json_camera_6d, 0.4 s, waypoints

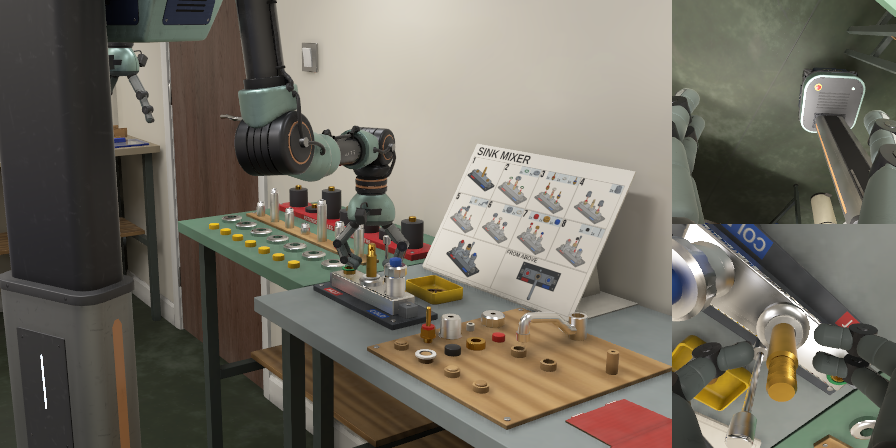R 68 83 1597, 1 97 24, -97 -5 25, 42, tips 0 -30 129, 12 29 131, -12 29 131. L -474 -245 1865, 0 97 24, 87 12 -48, 126, tips 0 75 145, 12 -74 147, -12 -74 147. Base. Camera 531, 0 -97 -24
{"right": {"position": [0.068, 0.083, 1.597], "rotation": [-0.257, 0.235, -0.937, -0.966, -0.053, 0.252], "gripper": 0.042, "thumb": [0.000, -0.030, 0.129], "index": [0.012, 0.029, 0.131], "middle": [-0.012, 0.029, 0.131]}, "left": {"position": [-0.474, -0.245, 1.865], "rotation": [0.498, -0.208, 0.842, 0.867, 0.117, -0.485], "gripper": 0.126, "thumb": [0.000, 0.075, 0.145], "index": [0.012, -0.074, 0.147], "middle": [-0.012, -0.074, 0.147]}, "base": [0.000, 0.000, 0.000]}

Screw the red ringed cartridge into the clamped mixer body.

{"right": {"position": [0.068, 0.082, 1.597], "rotation": [-0.257, 0.234, -0.937, -0.966, -0.053, 0.252], "gripper": 0.056, "thumb": [0.000, -0.040, 0.139], "index": [0.012, 0.041, 0.141], "middle": [-0.012, 0.041, 0.141]}, "left": {"position": [-0.474, -0.245, 1.865], "rotation": [0.499, -0.208, 0.842, 0.867, 0.117, -0.485], "gripper": 0.126, "thumb": [0.000, 0.075, 0.145], "index": [0.012, -0.074, 0.147], "middle": [-0.012, -0.074, 0.147]}, "base": [0.000, 0.000, 0.000]}
